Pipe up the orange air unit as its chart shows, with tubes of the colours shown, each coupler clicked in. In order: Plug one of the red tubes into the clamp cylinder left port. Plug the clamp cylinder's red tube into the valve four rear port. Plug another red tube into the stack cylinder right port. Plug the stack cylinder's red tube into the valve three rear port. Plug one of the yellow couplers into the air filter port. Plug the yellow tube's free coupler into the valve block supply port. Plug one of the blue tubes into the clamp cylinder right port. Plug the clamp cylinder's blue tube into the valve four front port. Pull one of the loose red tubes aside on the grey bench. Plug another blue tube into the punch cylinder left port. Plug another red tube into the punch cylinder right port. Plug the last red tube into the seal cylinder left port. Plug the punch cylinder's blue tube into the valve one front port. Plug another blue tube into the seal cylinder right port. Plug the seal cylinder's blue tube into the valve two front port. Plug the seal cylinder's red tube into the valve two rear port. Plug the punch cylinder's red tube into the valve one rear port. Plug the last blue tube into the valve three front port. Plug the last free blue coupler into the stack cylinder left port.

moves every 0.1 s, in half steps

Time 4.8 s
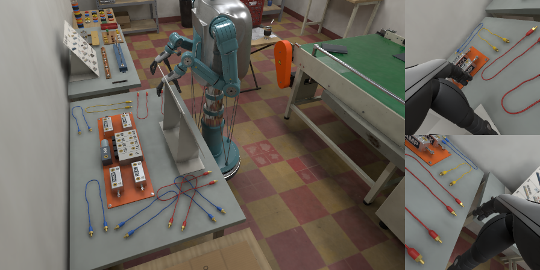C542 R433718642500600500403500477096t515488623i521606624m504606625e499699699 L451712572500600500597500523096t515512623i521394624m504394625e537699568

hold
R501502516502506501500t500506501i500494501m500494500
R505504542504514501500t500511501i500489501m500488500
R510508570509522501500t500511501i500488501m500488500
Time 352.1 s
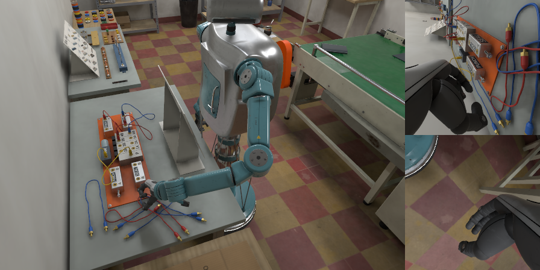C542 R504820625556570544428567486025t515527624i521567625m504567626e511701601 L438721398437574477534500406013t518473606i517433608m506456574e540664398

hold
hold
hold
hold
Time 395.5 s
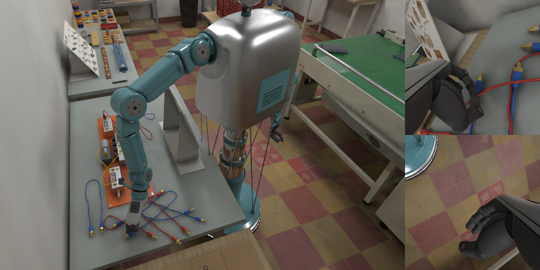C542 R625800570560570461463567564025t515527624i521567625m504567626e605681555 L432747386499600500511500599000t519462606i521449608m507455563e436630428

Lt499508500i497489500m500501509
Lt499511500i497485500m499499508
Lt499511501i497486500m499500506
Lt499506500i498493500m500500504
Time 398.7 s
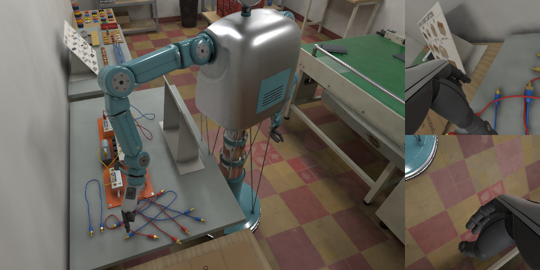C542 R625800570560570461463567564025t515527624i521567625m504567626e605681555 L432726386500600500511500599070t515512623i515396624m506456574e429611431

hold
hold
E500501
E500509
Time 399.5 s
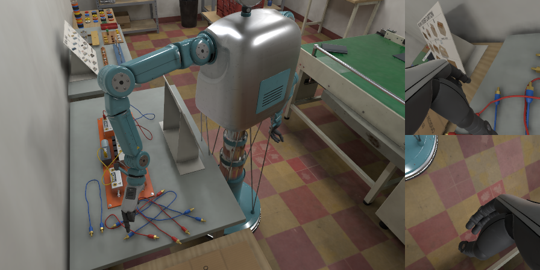C542 R625800570560570461463567564025t515527624i521567625m504567626e605681555 L432726386500600500511500599070t515512623i515396624m506456574e429611431

hold
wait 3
L502500501i500502501
L511504505498494493500t500495501i500507501
L519508512496488486500t500489501i500512501
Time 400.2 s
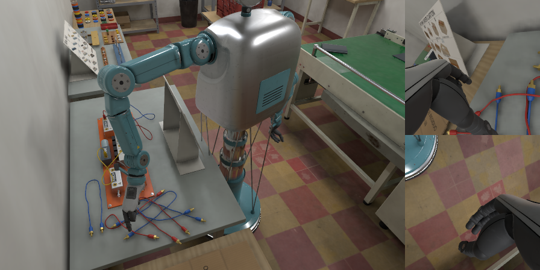C542 R625800570560570461463567564025t515527624i521567625m504567626e605681555 L434726387503600499508500600065t515509624i515402626m506456574e429611431

L530512520496482480500t500488501i500512500
L538516525497480476500t500487500i500510500
L548518527498478474500t500488500i500511500
L556520530498476472500t500488500i500511500
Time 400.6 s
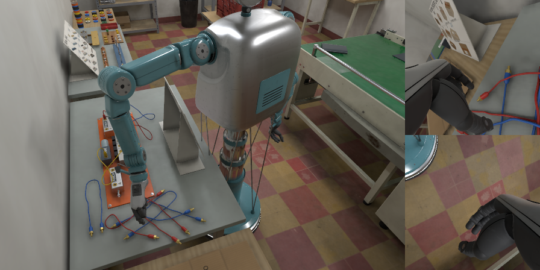C542 R625800570560570461463567564025t515527624i521567625m504567626e605681555 L443730392520598498494503600041t515493624i515417626m506456574e429613431

L561522532500476473500t500488500i500511500
L565522533501476471500t500489500i500512500
L566518531501478471500t500491500i500511500
L567516527503478471500t500491500i500506500
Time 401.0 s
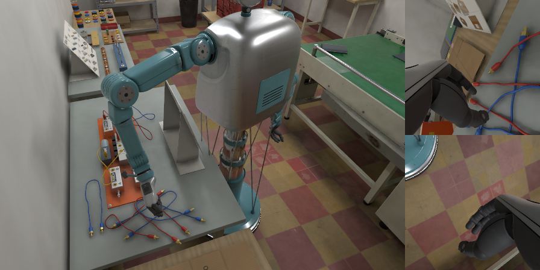C542 R625800570560570461463567564025t515527624i521567625m504567626e605681555 L457734399539592504478505597021t515480624i515431626m506456574e430619430

L564516524504476474500t500501500i500503499
L562514521504476474500t500497499i500507498m500500499
L558512516506478473500t500497500i500501500m500500501
L553510510506478473500
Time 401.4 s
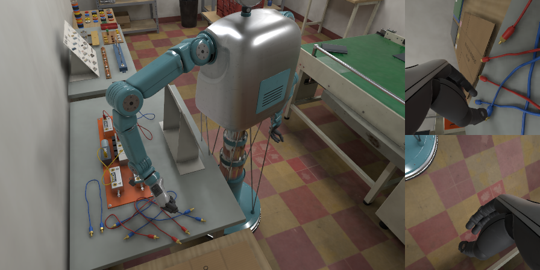C542 R625800570560570461463567564025t515527624i521567625m504567626e605681555 L470736403555582515463508593016t515476624i515434625m506456574e433625429

L546510508508476473500t500496500m500500501
L540510506508476475500i500504499m500500499e517540499
L532512504506482481500i499500500m500500499
L522512503506488487500
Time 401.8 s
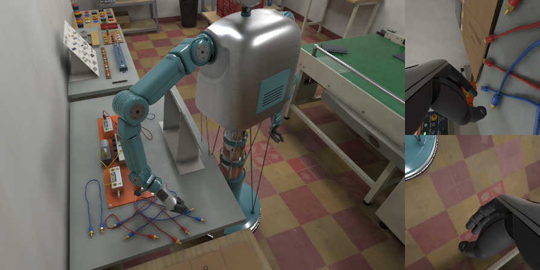C542 R625800570560570461463567564025t515527624i521567625m504567626e605681555 L479738405564572528451510587013t515473624i515434625m506456574e437633428

L512508502i500498500m500500501
hold
L502500501
hold
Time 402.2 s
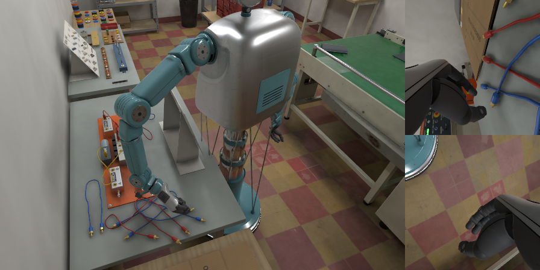C542 R625800570560570461463567564025t515527624i521567625m504567626e605681555 L480739405564571529450510586013t515473624i515433625m506456575e438635428

hold
hold
hold
L499500497
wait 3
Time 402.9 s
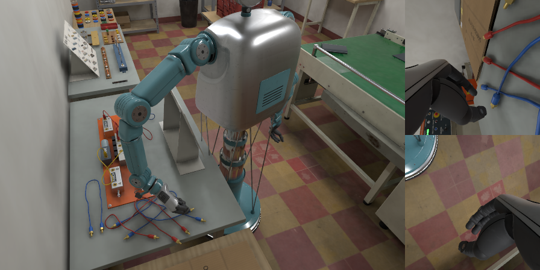C542 R625800570560570461463567564025t515527624i521567625m504567626e605681555 L479739405564571529450510586013t515473624i515433625m506456575e438635428

L504514501501502498500
L508528502
L510536503500502500500
L509536505
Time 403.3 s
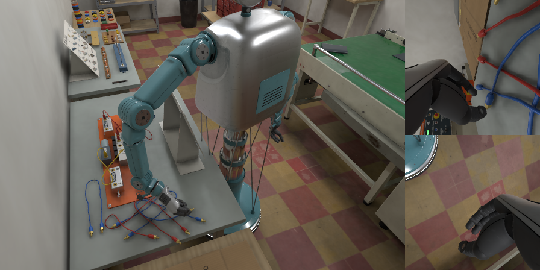C542 R625800570560570461463567564025t515527624i521567625m504567626e605681555 L481743405565570529451510587013t515473624i515433625m506456575e441640428

L505528504
L502518501t500498500i500501500
L500514500t500496500i500503500
L500512500t500496500
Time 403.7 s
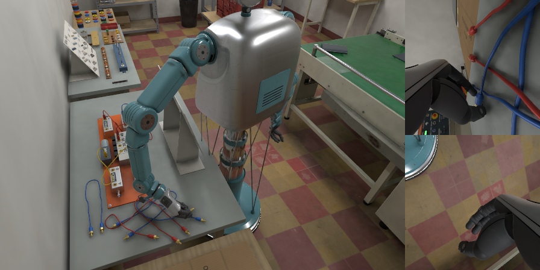C542 R625800570560570461463567564025t515527624i521567625m504567626e605681555 L482748405565570529451510587011t514472624i516434625m506456575e443645429

Lt501496500i500503500
L502506501t503496500i500503500
Lt503496500i500503500
Lt504496500i500504500
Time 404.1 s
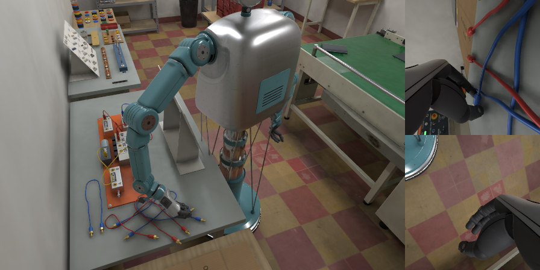C542 R625800570560570461463567564025t515527624i521567625m504567626e605681555 L481748405565570529451510587007t511469624i516438625m506456575e443646429

Lt504495500i500504500
Li500504500
L502498501t504495500i501505500
L502488501t504498500i500501500
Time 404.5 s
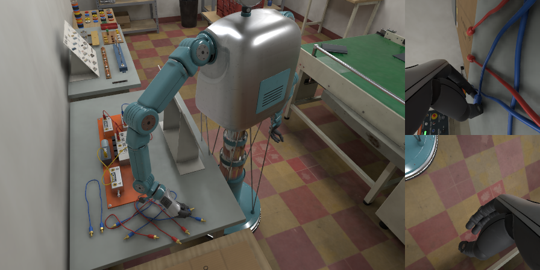C542 R625800570560570461463567564025t515527624i521567625m504567626e605681555 L481748405565570529451510587003t512467624i516441626m506456575e443645429

L503472499t504493498i501506498m500500498
L501458498t502488496i501511496m500500497
L500448500t501493498i501507498m500500497
L500444500t501493498i501507498m500500497
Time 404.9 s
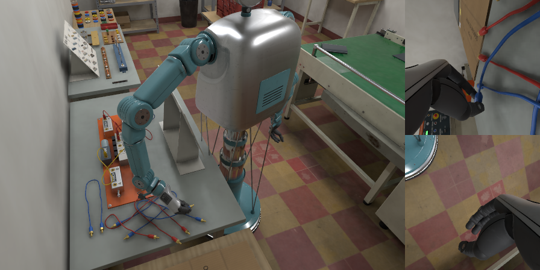C542 R625800570560570461463567564025t515527624i521567625m504567626e605681555 L482740405565570528451510587001t515466624i516442625m506456572e439637428

L500452500t501491497i502509497m500500497
L500466500t501490497i502510496m500500497
L499482502t501488496i502512495m500500497
Lt501493498i501506498m500500497
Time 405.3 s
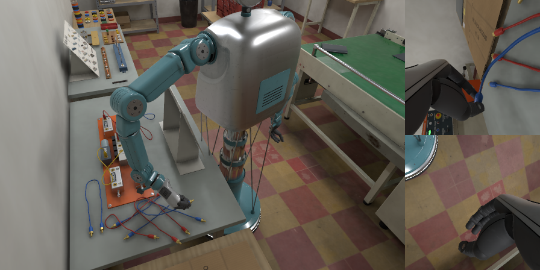C542 R625800570560570461463567564025t515527624i521567625m504567626e605681555 L482733405565571528451510587001t515466624i516442625m506456569e436630428

Lt501494498m500500497
Lm500500497
Li500506498m500500497
Lm500499498
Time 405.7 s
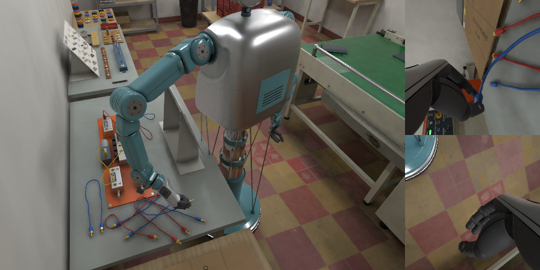C542 R625800570560570461463567564025t515527624i521567625m504567626e605681555 L482733405565570529451510587002t515466624i516442625m506456565e436630428

L494490494499502502500
L480474483496502507500
L470458476491502516500
L462448474486502525500
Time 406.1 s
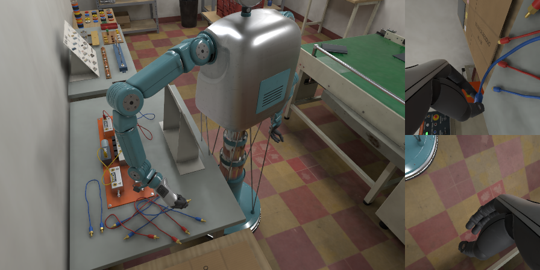C542 R625800570560570461463567564025t515527624i521567625m504567626e605681555 L478728402561575525452510587003t515466624i516442625m506455564e433623428

L458444474484502531500
L453444475484502533500
L450448478484502533500
L447452481484502533500
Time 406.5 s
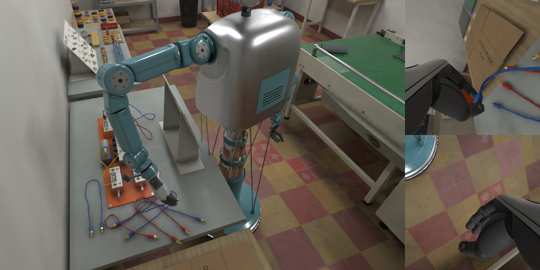C542 R625800570560570461463567564025t515527624i521567625m504567626e605681555 L467717397542589515451509587003t515466624i516442625m506455564e428608433

L443458489484502533500
L437464493483502535500
L435468499483502535500
L434474505484500533500
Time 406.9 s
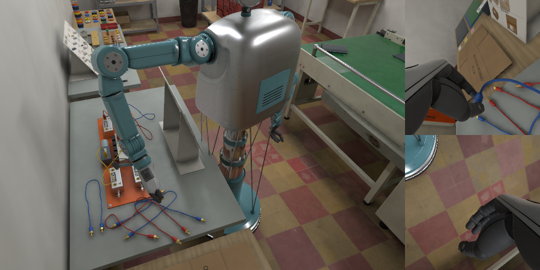C542 R625800570560570461463567564025t515527624i521567625m504567626e605681555 L454710395519598503451507587003t515466624i516442625m506455564e424597439

L432480508482498532500
L430484510481498534500
L431488514481498534500
L431494520481496534500
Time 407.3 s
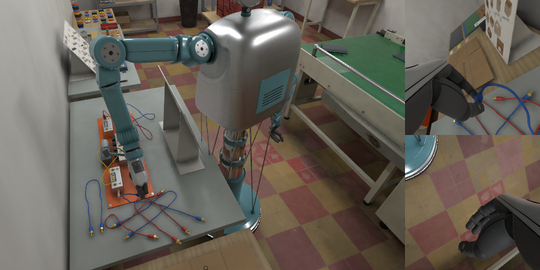C542 R625800570560570461463567564025t515527624i521567625m504567626e605681555 L439706396496599490448507585003t515466624i516442625m506455564e423592443

L431500527481496534500
L434506532481496534500
L440514538482496532500
L444520545482498532500
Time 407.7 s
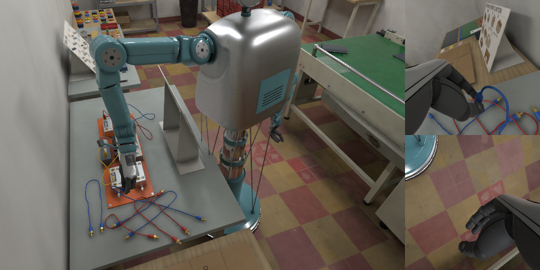C542 R625800570560570461463567564025t515527624i521567625m504567626e605681555 L424707402474594476444506583003t514466624i516442625m506455564e424594441

L449528549479498533500
L454534553479498533500t500492498
L461538557480496531500t500491497i501508497m500500499
L467540559480496531500t501489497i502510497
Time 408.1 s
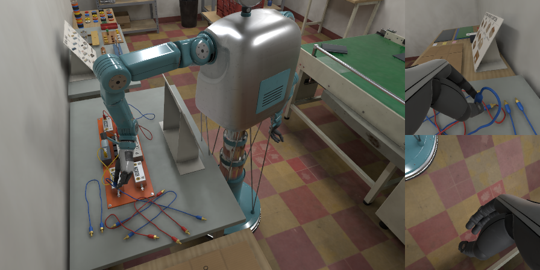C542 R625800570560570461463567564025t515527624i521567625m504567626e605681555 L414713413454581463442504581002t514466624i516442625m506455564e426610435

L470542562480496530500t502488496i502511496
L471548566485496522500t502486496i502512496
L474546563490498514500t502485495i502514495
L478538552496500507500
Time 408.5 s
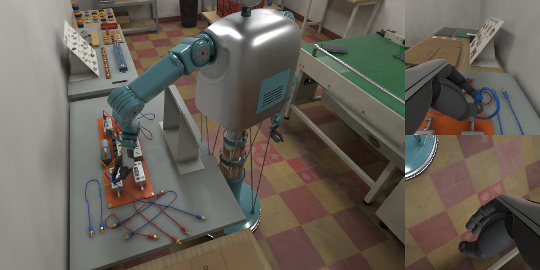C542 R625800570560570461463567564025t515527624i521567625m504567626e605681555 L407722426444568453438504578001t513465624i516442625m506455563e433635433

L486524533
Lt503488496i502512496
Lt502493498i501507498
L500500500t502494498i501505498
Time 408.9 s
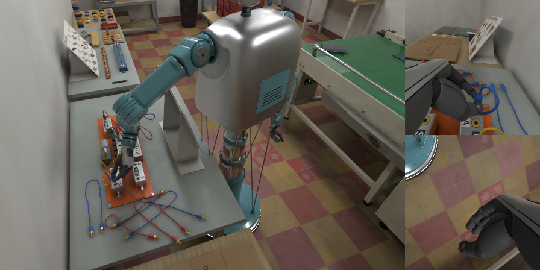C542 R625800570560570461463567564025t515527624i521567625m504567626e605681555 L405725430443567452438503579002t514465624i516442625m506455563e434640435

hold
hold
hold
hold
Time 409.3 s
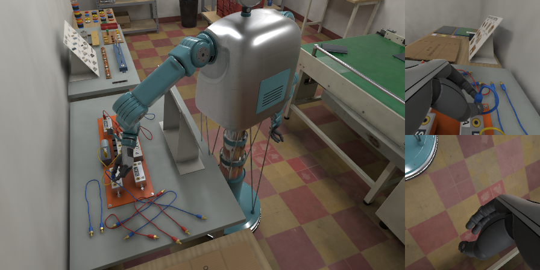C542 R625800570560570461463567564025t515527624i521567625m504567626e605681555 L405725430443567453438503579002t514466624i516441625m506455563e434640435

hold
hold
hold
hold
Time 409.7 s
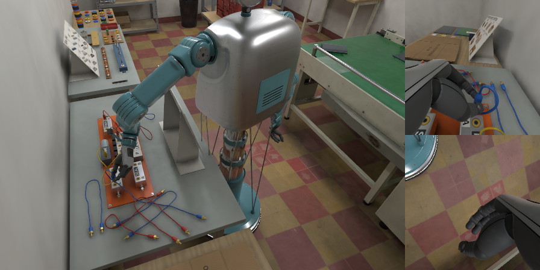C542 R625800570560570461463567564025t515527624i521567625m504567626e605681555 L405725430443567453439503579002t514466624i516441625m506455563e434640435

hold
hold
hold
L496512505501500503500i501507498m500500501
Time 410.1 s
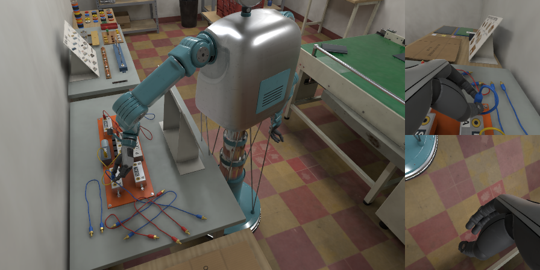C542 R625800570560570461463567564025t515527624i521567625m504567626e605681555 L405725430443567453439503579002t514466624i516441625m506455563e434640435

L493522508503500505500t502492498i501508498
L493526510503500505500m500500499
L493520508503500505500m500500499
L498512508
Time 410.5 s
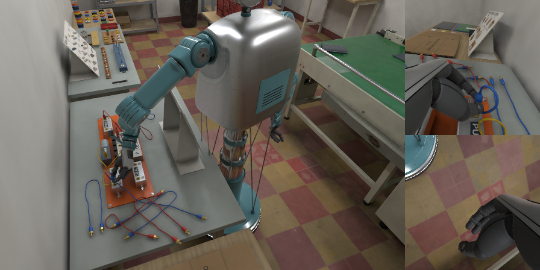C542 R625800570560570461463567564025t515527624i521567625m504567626e605681555 L404729432441566454438500579002t514466624i516442625m507455563e436645437

L499504502
hold
hold
hold
hold
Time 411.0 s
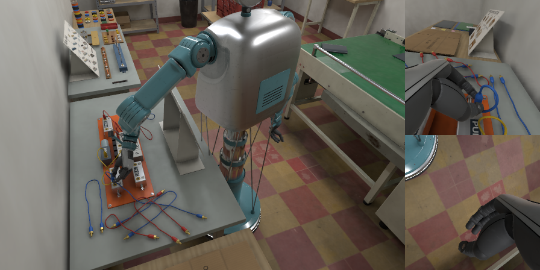C542 R625800570560570461463567564025t515527624i521567625m504567626e605681555 L403730432440566454438499579002t514466624i516442625m507455563e436645437

L499502502499500497500
L501504503
L501506503499500497500
L500508500
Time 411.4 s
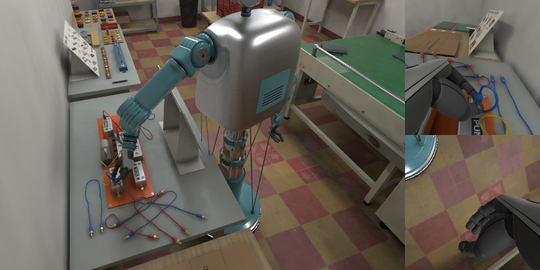C542 R625800570560570461463567564025t515527624i521567625m504567626e605681555 L404731433442566454438501579002t514466624i516442625m507455563e436646438

L498508499
L500508500
L499508502
L499510502
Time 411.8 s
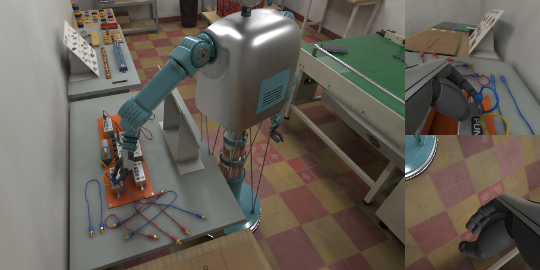C542 R625800570560570461463567564025t515527624i521567625m504567626e605681555 L403732433441566453438501579002t514466624i516442625m507455563e437648439

L499510502t502491498i501508497
L500510500t502489497i501510496
Lt502487496i502512496
Lt501485495i502514495
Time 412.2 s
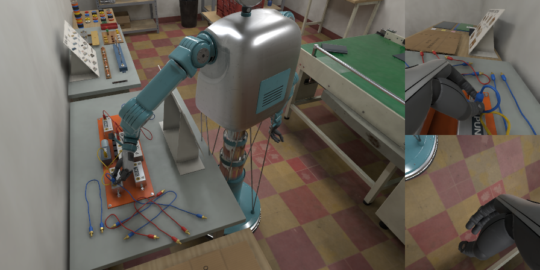C542 R625800570560570461463567564025t515527624i521567625m504567626e605681555 L403733433441566453438501579002t516465624i516442625m507455563e437649439

Lt501483494i503515494
Lt501482493i503517493
hold
hold
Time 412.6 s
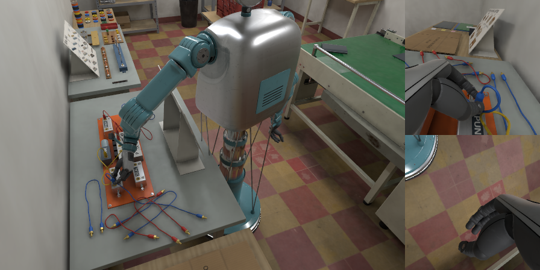C542 R625800570560570461463567564025t515527624i521567625m504567626e605681555 L403734433441566453438501579001t516465624i518442625m507455563e437649439

Lt500491497i500509497
Lt500501500i499500500
Li500499500
Lt500501500i500498500
L500500500t500502500i500498500
Lt500503500i500498500
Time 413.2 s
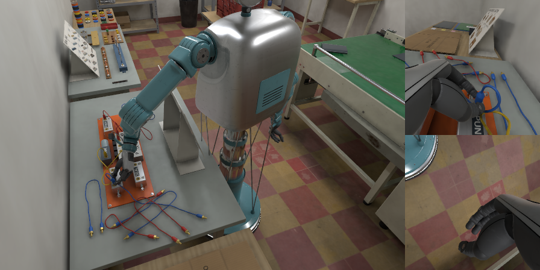C542 R625800570560570461463567564025t515527624i521567625m504567626e605681555 L403734433442567454438501579005t516467624i517439625m507455563e437649439

Lt500506500i500495500m500501504
Li499495500m500501506
Lm500500506
Li499498500m500500506
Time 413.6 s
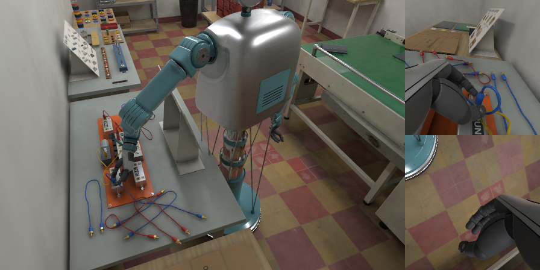C542 R625800570560570461463567564025t515527624i521567625m504567626e605681555 L403734433442566454438501579012t515472624i516434625m507456568e437649439

Li499499500m500500502
Lm500500502
L498498499m500500502
hold
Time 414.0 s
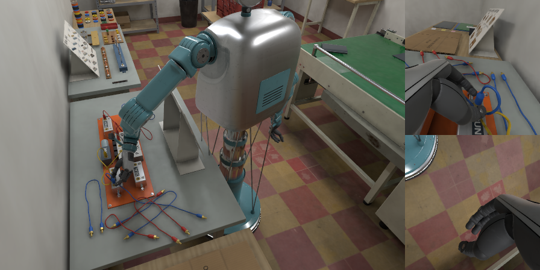C542 R625800570560570461463567564025t515527624i521567625m504567626e605681555 L403734433442566453438501579013t515473624i515433625m507456571e437649439

L501500498m500500502
L501504496m500500502
L499504496
hold
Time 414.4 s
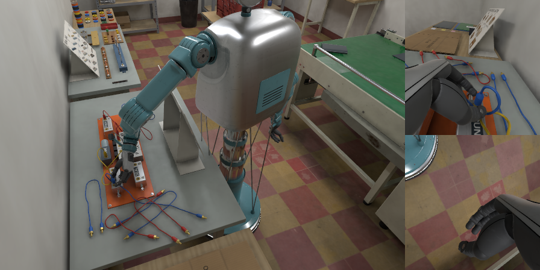C542 R625800570560570461463567564025t515527624i521567625m504567626e605681555 L403734432442566453438501579013t516473624i515433625m507456574e437649439

hold
hold
hold
hold
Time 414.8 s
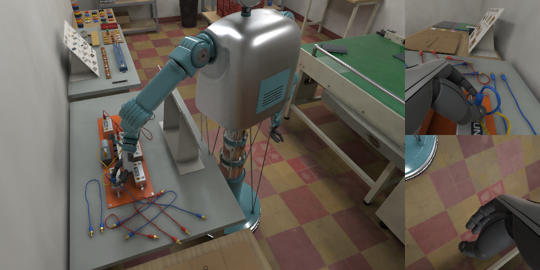C542 R625800570560570461463567564025t515527624i521567625m504567626e605681555 L403734432442566454438501579013t516473624i515433625m507456574e437649439

hold
hold
hold
L498496499i500501500
L496492501t499496500i500504500
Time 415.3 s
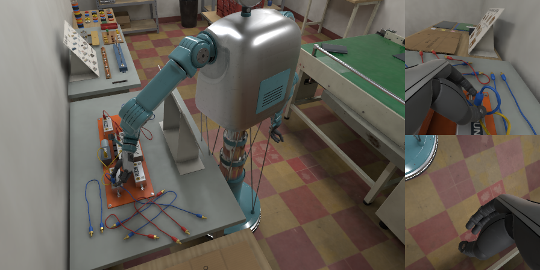C542 R625800570560570461463567564025t515527624i521567625m504567626e605681555 L403734432442566454438501579013t516473624i515433625m507456574e437649439

hold
Li500505500
Lt500497500i500505500
Lt500497500i500505500
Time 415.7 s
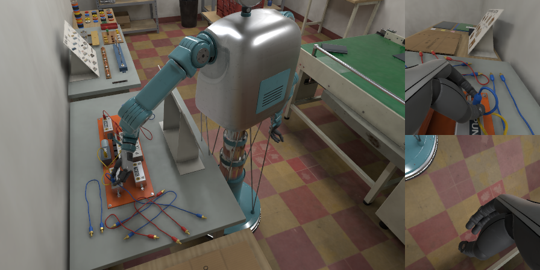C542 R625800570560570461463567564025t515527624i521567625m504567626e605681555 L403733432442566454438501579006t515469624i515439625m507456574e437648439

Li500505500
Lt500497500
Lt501494499i501507498
L500502500t502480493i504521491m500500497
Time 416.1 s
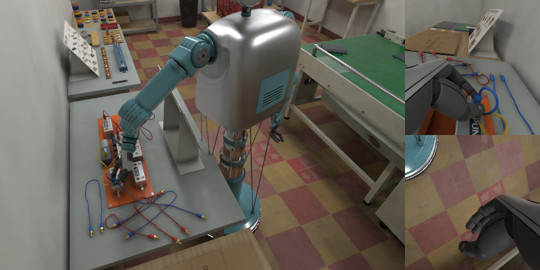C542 R625800570560570461463567564025t515527624i521567625m504567626e605681555 L403733432442566453438501579003t515467624i516442626m507456574e437648439

L500506500t504468485i507532482
L499508502t505465482i507534480m500500497
Lt504465482i506534480m500500497
Lm500500497
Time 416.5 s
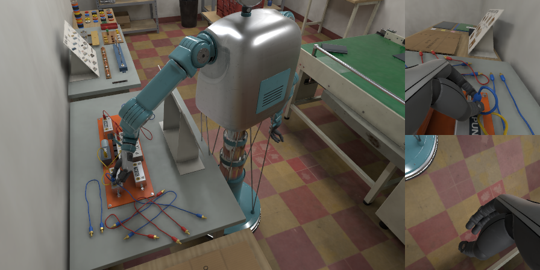C542 R625800570560570461463567564025t515527624i521567625m504567626e605681555 L403733432441566453438501579000t515465624i516444625m507456570e437649439

Lm500500497
Li507535480m500500497
hold
Lm500500497
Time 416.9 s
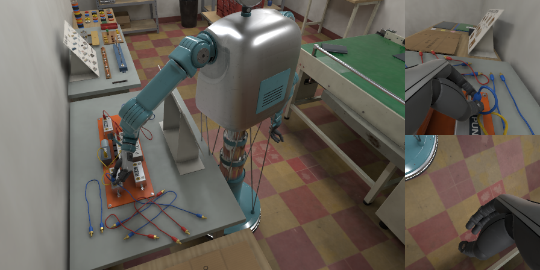C542 R625800570559570461463567564025t515527624i521567625m504567626e605681555 L403733432441566453438501579000t515464623i516443625m507456567e437649439

hold
Li507535479m500500497
L502508501
L502512501
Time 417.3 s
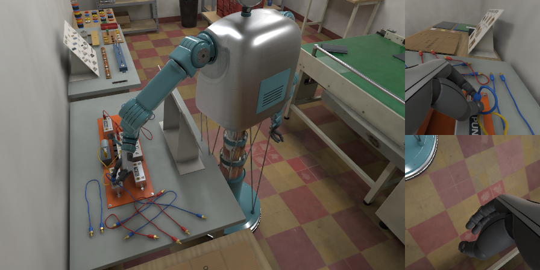C542 R625800570559570461463567564025t515527624i521567625m504567626e605681555 L403733432441566453438501579000t515464623i516443625m507456564e437649439

L504516501
L504518501
L504518501
L504518501
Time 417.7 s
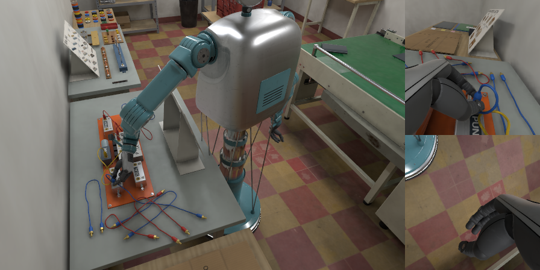C542 R625800570559570461463567564025t515527624i521567625m504567626e605681555 L403734432441565453438501579000t517464623i517443625m507456563e437650440

hold
L501516503
L501516504
L500514506
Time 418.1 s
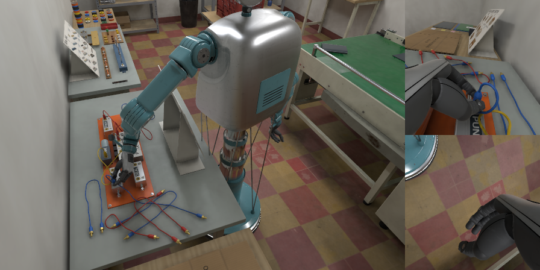C542 R625800570559570461463567564025t515527624i521567625m504567626e605681555 L403735432441565452438501579000t518464623i517443625m507456563e437650440

hold
hold
hold
hold
